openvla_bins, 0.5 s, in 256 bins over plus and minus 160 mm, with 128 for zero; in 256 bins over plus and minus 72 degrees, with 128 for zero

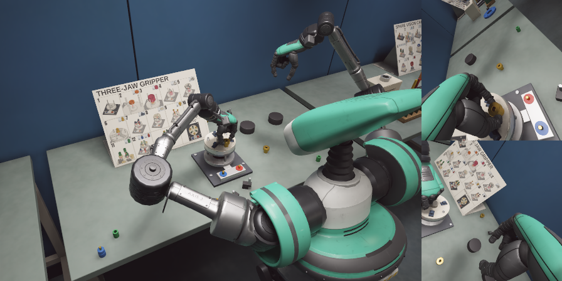R 256 -235 1119, -2 79 62, -87 -31 37, 21, tips 16 22 125, 15 71 126, 6 44 74, -10 40 66, -22 39 60. L 55 -1 1129, -2 78 63, -79 37 -49, 9, tips 16 -31 124, 15 -65 125, 6 -45 63, -11 -42 56, -22 -42 51. Base. Camera 840, 2 -78 -62

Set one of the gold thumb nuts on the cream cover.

128 128 128 128 128 128 54 128 128 128 128 128 128 128 128 128 128 128 128 128 128 128 128 128 129 127 173 164 0 128 128 128 128 128 128 128 128 128 128 128 128 128 128 128 128 128 128
